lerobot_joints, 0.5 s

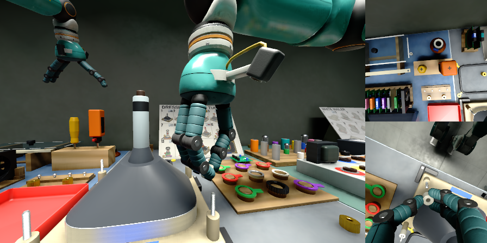R joints 122 57 -74 131 102 -87 -18, 353 -70 129, 1 0 -100, -48 88 -1, 6, tips 0 -11 145, 12 12 146, -12 12 146. L joints 138 64 -91 52 -81 88 -79, 701 331 315, 33 5 -94, -10 -99 -9, 126, tips 0 102 126, 12 -102 129, -12 -102 129. Torso joints 365. Base. Head -7 2. Camera 183 -11 197, 99 -12 -4, -12 -99 0
{"right_j1.pos": 121.9, "right_j2.pos": 57.1, "right_j3.pos": -74.4, "right_j4.pos": 131.0, "right_j5.pos": 101.8, "right_j6.pos": -86.8, "right_j7.pos": -17.9, "right_grip.pos": 5, "right_thumb_x.pos": 0.0, "right_thumb_y.pos": -11.5, "right_thumb_z.pos": 144.8, "right_index_x.pos": 11.5, "right_index_y.pos": 11.7, "right_index_z.pos": 146.3, "right_middle_x.pos": -11.5, "right_middle_y.pos": 11.6, "right_middle_z.pos": 146.2, "left_j1.pos": 138.1, "left_j2.pos": 63.7, "left_j3.pos": -90.8, "left_j4.pos": 52.0, "left_j5.pos": -81.1, "left_j6.pos": 88.3, "left_j7.pos": -78.9, "left_grip.pos": 100, "left_thumb_x.pos": 0.0, "left_thumb_y.pos": 102.1, "left_thumb_z.pos": 125.6, "left_index_x.pos": 11.5, "left_index_y.pos": -102.3, "left_index_z.pos": 128.8, "left_middle_x.pos": -11.5, "left_middle_y.pos": -102.3, "left_middle_z.pos": 128.8, "t1.pos": 365.1, "forward.pos": 0.0, "left.pos": 0.0, "turn_left.pos": 0.0, "pan.pos": -6.9, "tilt.pos": 2.1}

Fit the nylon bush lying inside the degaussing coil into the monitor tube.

{"right_j1.pos": 121.0, "right_j2.pos": 57.5, "right_j3.pos": -76.2, "right_j4.pos": 132.9, "right_j5.pos": 99.9, "right_j6.pos": -85.1, "right_j7.pos": -16.8, "right_grip.pos": 0, "right_thumb_x.pos": 0.0, "right_thumb_y.pos": 0.3, "right_thumb_z.pos": 139.8, "right_index_x.pos": 11.5, "right_index_y.pos": 1.8, "right_index_z.pos": 142.3, "right_middle_x.pos": -11.5, "right_middle_y.pos": 2.9, "right_middle_z.pos": 143.1, "left_j1.pos": 138.1, "left_j2.pos": 63.7, "left_j3.pos": -90.8, "left_j4.pos": 52.0, "left_j5.pos": -81.1, "left_j6.pos": 88.3, "left_j7.pos": -78.9, "left_grip.pos": 100, "left_thumb_x.pos": 0.0, "left_thumb_y.pos": 102.8, "left_thumb_z.pos": 125.0, "left_index_x.pos": 11.5, "left_index_y.pos": -102.7, "left_index_z.pos": 128.6, "left_middle_x.pos": -11.5, "left_middle_y.pos": -102.6, "left_middle_z.pos": 128.6, "t1.pos": 365.4, "forward.pos": 0.0, "left.pos": 0.0, "turn_left.pos": 0.0, "pan.pos": -6.9, "tilt.pos": 2.1}
